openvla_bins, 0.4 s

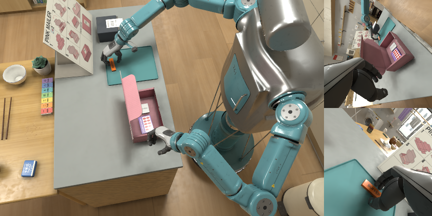R -252 -238 1298, -3 45 89, -95 25 -16, 34, tips 15 22 124, 21 72 125, 4 72 125. L -20 146 938, -38 62 69, 57 74 -35, 30, tips 16 -24 125, 21 -69 126, 4 -70 125. Base. Camera 1907, 4 -45 -89

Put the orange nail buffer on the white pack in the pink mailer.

131 129 133 128 128 128 91 128 128 128 128 128 128 128 128 128 128 128 128 128 128 128 81 128 128 128 128 128 128 128 128 128 128 128 128
